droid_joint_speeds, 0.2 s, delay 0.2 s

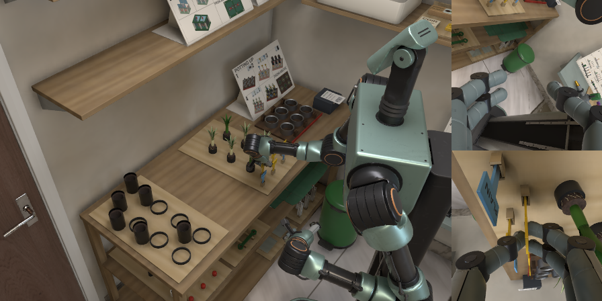R joints 7 11 76 -19 -92 20, 420 -437 102, -14 -50 -85, 93 -35 5, 0, tips 0 -7 145, 12 7 146, -12 6 146. L joints -35 6 138 64 -97 55, 208 51 308, -8 -84 -53, -73 -31 60, 44, tips 0 31 145, 12 -30 147, -12 -30 147. Torso joints 903. Base. Camera 239 931 1409, 19 -72 -67, -97 -25 0

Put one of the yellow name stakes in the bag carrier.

[-0.09, 0.22, 0.47, 0.20, -0.40, -0.11, 1.00, 0.000, 0.000, 0.000, 0.000, 0.000, 0.000, 0.000, 0.000, 0.000, 0.01, -0.01, 0.00, 0.00, -0.01, 0.00, 0.65, 0.000, 0.000, 0.000, 0.000, 0.000, 0.000, 0.000, 0.000, 0.000, 0.000, 0.000, 0.000, 0.00]
